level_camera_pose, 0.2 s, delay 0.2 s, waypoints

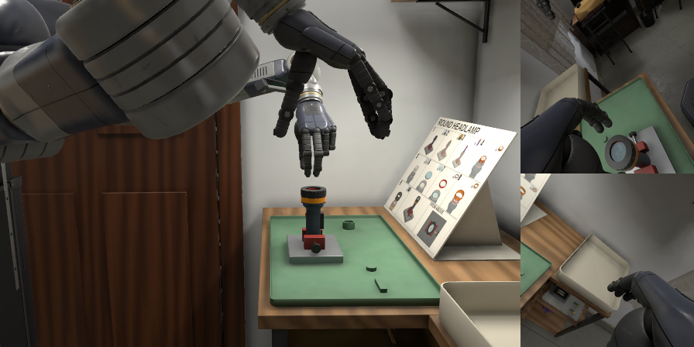R 83 57 581, 0 100 0, 100 0 -1, 96, tips 15 -12 123, 21 106 124, 4 106 125, -13 107 122, -28 104 102. L 98 180 993, 0 100 0, -12 0 99, 62, tips 15 -8 125, 24 -85 126, 6 -86 125, -10 -40 64, -21 -39 59. Base. Camera 372, 0 19 98, 100 2 0
R521514395500600500600500499096t500500500i500500500m500500500r500500500l500500500 L524545498500600500488500599062t500500500i500500500m500500500r500500500l500500500 B500500500

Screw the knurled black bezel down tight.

L516536503500600500476500597062r500500502l500500501
